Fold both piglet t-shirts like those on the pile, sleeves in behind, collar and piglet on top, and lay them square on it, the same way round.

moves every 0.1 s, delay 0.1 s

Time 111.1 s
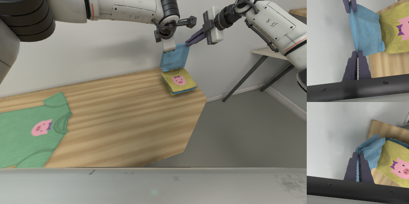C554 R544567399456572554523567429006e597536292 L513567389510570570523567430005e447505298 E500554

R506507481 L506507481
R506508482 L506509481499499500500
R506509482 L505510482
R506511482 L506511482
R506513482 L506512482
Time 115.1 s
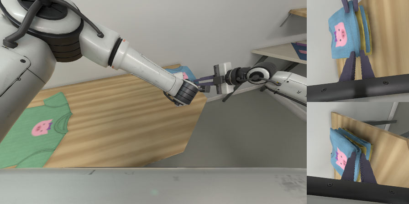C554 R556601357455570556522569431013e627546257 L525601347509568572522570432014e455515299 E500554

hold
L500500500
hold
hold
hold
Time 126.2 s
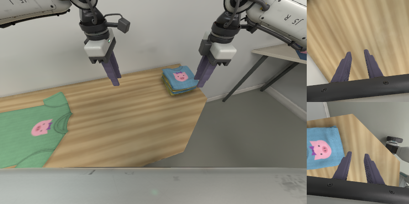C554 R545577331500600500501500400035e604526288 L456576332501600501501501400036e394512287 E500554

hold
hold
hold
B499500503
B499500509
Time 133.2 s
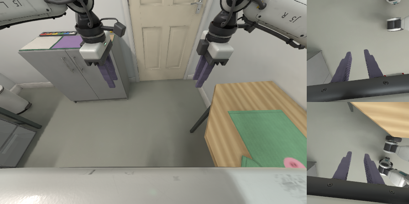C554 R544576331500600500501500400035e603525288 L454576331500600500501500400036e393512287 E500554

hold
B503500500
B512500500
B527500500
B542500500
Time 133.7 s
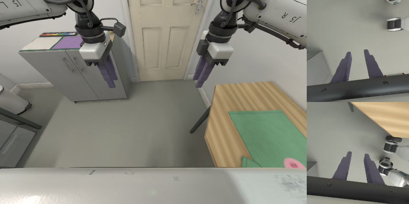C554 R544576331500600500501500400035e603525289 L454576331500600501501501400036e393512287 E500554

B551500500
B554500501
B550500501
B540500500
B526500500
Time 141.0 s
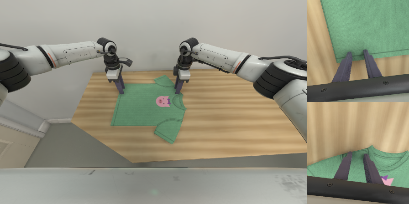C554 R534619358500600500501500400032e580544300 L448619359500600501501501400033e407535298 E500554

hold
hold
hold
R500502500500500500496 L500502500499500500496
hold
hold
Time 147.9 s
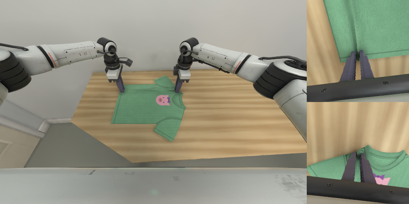C554 R534619358499600500501500400009e580544300 L448619359500600501501501400007e407535298 E500554

hold
hold
R501502500500500500490 L500502500499500500495
hold
hold
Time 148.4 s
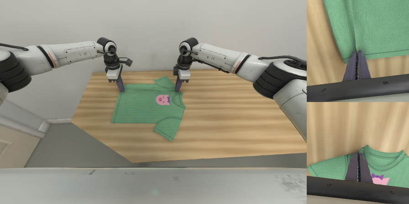C554 R533619358500600500501500400003e580544300 L448619359500600500501500400004e407535298 E500554

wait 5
R501493499501500500500 L500494498501500500500
R502484498503500500500 L500485496503500500500
R502478499503500500500e508494499 L500478497503500500500e489484495
R501476499503500500500e509488498 L501475497503500500500
R502476500503500500500 L501475499502500500500
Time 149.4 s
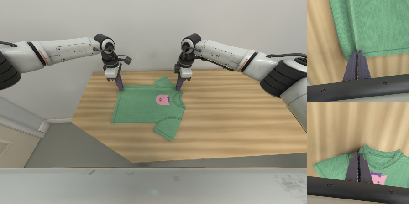C554 R534613358500600503501503400003e583542299 L448613358500600504501504400004e404531296 E500554

R502474500503500500500 L501474499503500500500
R502472500503500500500 L501472500504500500500
R502470501505500500500 L501470500504500500500
R503468501505500500500 L502468501504500500500
R503466502505500500500 L503466502505500500500
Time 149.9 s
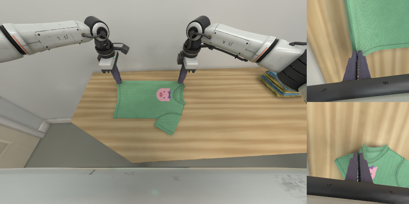C554 R535600358500600509501509400003e588534297 L449600357500600510501510400004e400524294 E500554

R503464503505501500500 L503465503505500500500
R503464503505500500500 L503464503505500500500
R503464503505500500500 L503464503505500500500
R504465503505500500500 L503465503504500500500
R504466504505500500500 L503467504504500500500e503481496
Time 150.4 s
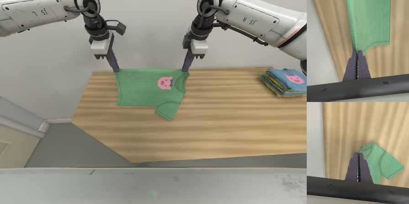C554 R537579359500598520501520402003e591526295 L450579359500598520501520402004e398515291 E500554

R503468505505500500500 L504468505505500501500e503483496
R503470505505500500500 L503469505506500501500e503486497
R503471506505500499500 L503471506505500500500
R503471508505500499500 L503471508505500500500
R503471510505500500500 L503471509505500500500
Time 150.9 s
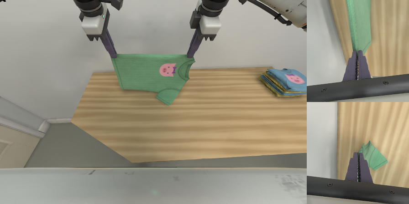C554 R538563361499596528501528404003e592518294 L452563361500596528501528404004e400507289 E500554

R503472511505500500500 L503472511506500500500
R503473511506500500500 L503473511506500500500
R503475512506500500500 L502474512505500500500
R503477512505500500500 L502477512505500500500
R502480512505500500500 L502481512506500500500
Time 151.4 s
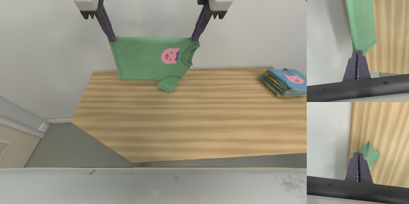C554 R540547367500593537501537407003e590512293 L454547366500593537501537407004e403502289 E500554

R501483512506500500500 L502484512506500500500
R501486512505500500500 L502486512504500500500
R502489511503500500500 L501489512503500501500
R502492511502500500500 L501491512503500500500
R501493511503500500500 L501493510503500500500
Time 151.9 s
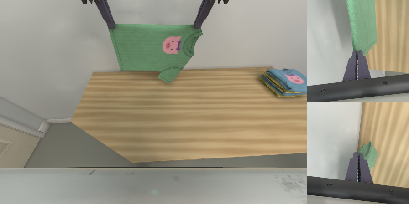C554 R541537373499589545501545411003e588508293 L455537373500589545500545411004e407499289 E500554

R500496507 L500496506
L500499502
hold
hold
hold
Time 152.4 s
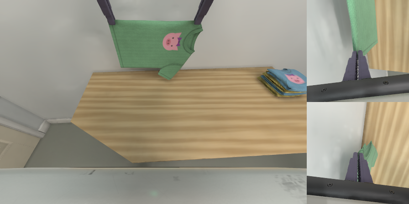C554 R541535377499588547501547412003e586508294 L455535376500588547500547412004e409499290 E500554

hold
hold
hold
hold
hold
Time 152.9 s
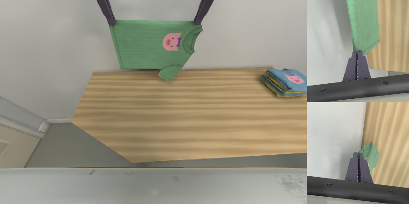C554 R541535377499588547501547412003e586508294 L455535376500588547500547412004e409499290 E500554

hold
hold
R500504498 L500504498
R500509495 L500509496
R500512493 L500513493
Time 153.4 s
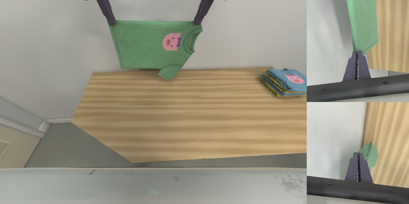C554 R541536377499588547501547412003e587508294 L455536376500588547500547412004e408499290 E500554

R500514491 L500514491
R500516487 L500516487
R500517483 L500517483
R501519479 L500519479
R500521476499500500500 L500521476
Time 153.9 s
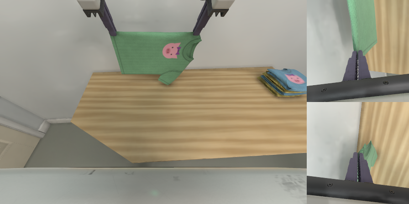C554 R541544370500588548501548412003e594513292 L455544370500588548500548412004e402502288 E500554

R500522474 L500522474e483503491
R500523473 L500522473
R501524474 L500523473499500500500
R501525474498500500500 L500525474498500500500
R500526474 L500526474
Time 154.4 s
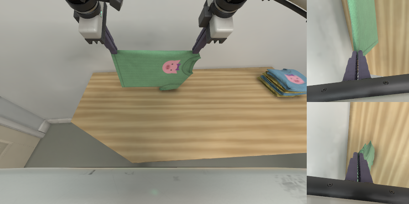C554 R541555358500588547501547412003e603519287 L455555357500588548500548412004e392505283 E500554

R500527473 L500527473498500500500
R500527473499500500500 L500528473
R500528473498500500500 L500528473499500500500
R500528473e511508491 L500528473498500500500
R500528473498500500500 L500527473
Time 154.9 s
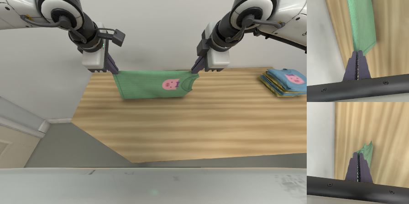C554 R541572341500589545501545411003e610525283 L455572341500589545500545411004e386510281 E500554

R501527473 L500528473498500500500e495506497
R500528472498500500500 L500528472498500500500
R500527472497500500500 L500527472498500500500
R500528472497500500500 L500528472497500500500
R501528473497500500500 L500528473497500500500
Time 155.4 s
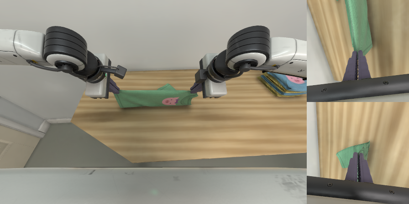C554 R541587326499591542501542409003e614530279 L455587325500591542500542409004e383515279 E500554

R501527473 L500527473497500500500
R500526474498500500500 L500526474
R500525476497500500500 L500525475498500500500
R500524477497500500500 L500524477497500500500
R500523478497500500500e501508498 L500523478496500500500e503509504
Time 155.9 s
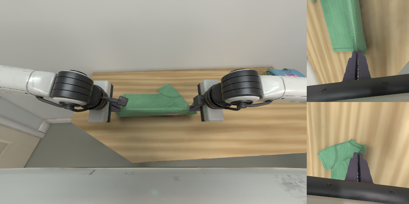C554 R542600313499592538501538408003e617537276 L455600312500592539500539408004e382522280 E500554

R500522479497500500500 L500522479497500500500e503508504
R500521480497500500500 L500521480497500500500
R500520481496500500500 L500520481497500500500
R500518484496500500500 L500518483497500500500
R500511491 L500511489
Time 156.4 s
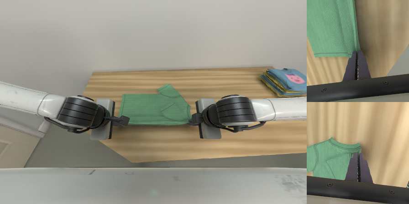C554 R542613300499595532501532405003e617543275 L456613300500594533501533406004e384527282 E500554

R500504497
L500500500
hold
hold
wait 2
R501500499497500499510 L499501500497500500510
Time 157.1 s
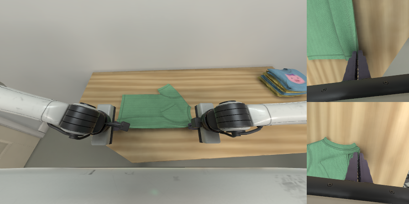C554 R542616298499595530501530405003e617544274 L456616297500595531501531405004e384530283 E500554

R501501498495500499515 L500501499494500500515
R500501498494500500500 L500501498493500500500
R500500497494500500514 L500500497494500500506
R500500496494500500500 L500500497494500500500
R500500496494500500506 L500500496494500500506
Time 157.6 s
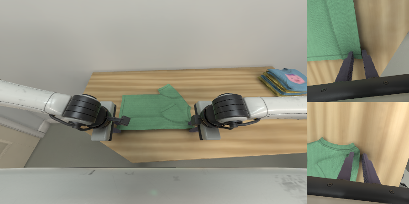C554 R542616297500598521501521402024e616543275 L456616296500598521500521402024e384528282 E500554

R500500495494500500500 L500500495494500500500
R500500495494500500500 L500500495494500500500
R500500494494500500500 L500500495494500500500
R500500494494500500500 L501500493494500500500
R500499493495500500500 L501500492495500500500
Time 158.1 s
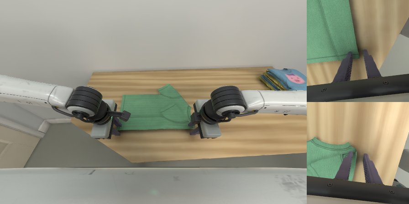C554 R542616294500600510501510400030e616542276 L456616293500600510501510400030e384528282 E500554

R500499492495500500500 L500500492495500500500
R500500491495500500500 L499500491495500500500
R500501491495500500500 L500500491495500500500
R500501494
R500500498 L500500498
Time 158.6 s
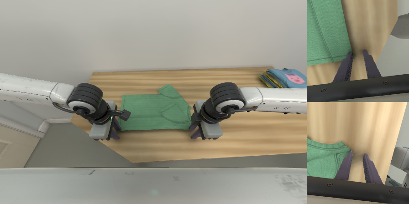C554 R542616290500600501501501400030e616542276 L456616289500600501500501400030e384528282 E500554

R500500499499500500500
hold
hold
R500493501 L500493501e501492500
R500486502 L500486501
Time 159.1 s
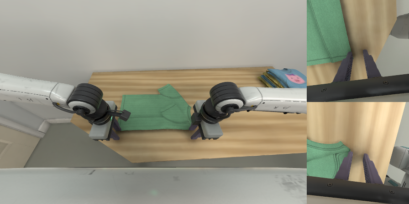C554 R542616289500600500501500400030e616543276 L456616288500600500500500400030e384528282 E500554

R499484502 L500485502
R498487503 L500487503
R497490509 L500490507499500500500
R496492516 L500492511
R494493525 L500493518
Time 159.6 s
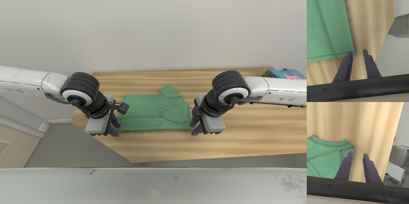C554 R541610291500600500501500400030e615540277 L456610290500600500500500400030e383524282 E500554

R493494533e488494513 L499494523
R492495541e486493515 L499495528
R491495546 L500495531
R490496548 L500496532
R490497549 L499497533
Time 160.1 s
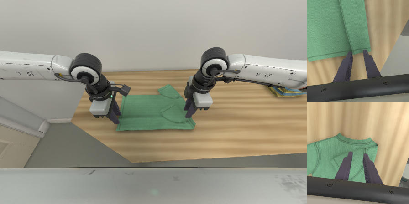C554 R537606313500600499501499400030e608537285 L455606305500600500500500400030e385523283 E500554

R490498548 L499498533
R490498546501500500503 L500499532
R491500543 L500501530e511497508
R491503541 L500502529e511498508
R490506540 L500504529
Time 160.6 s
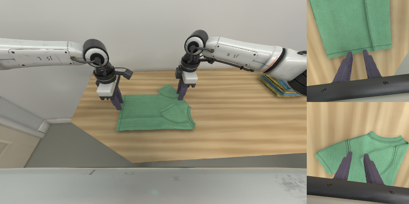C554 R531605338500600499501499400033e594537294 L455606323500600499500499400030e390522287 E500554

R490508540 L500508529
R490510540 L499510530
R489512540 L499511530
R489513538 L500512528
R490514535 L500512526
